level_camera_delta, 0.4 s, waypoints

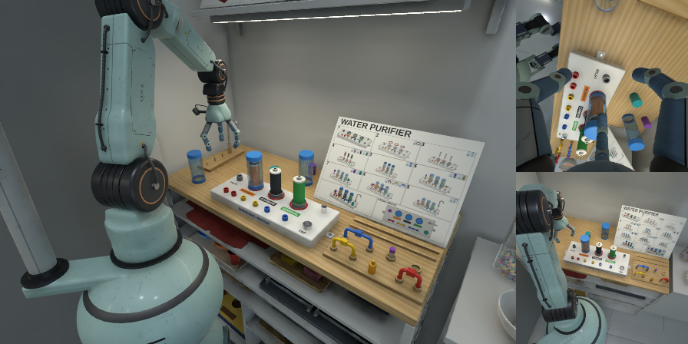R -154 401 966, 1 100 0, 79 -1 61, 91, tips 0 -53 146, 47 27 146, -46 27 146. Base. Camera 591, -3 48 88, 100 5 0

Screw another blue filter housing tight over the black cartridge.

R446511527500422501501t500500500i500500499m499500500 B500500500
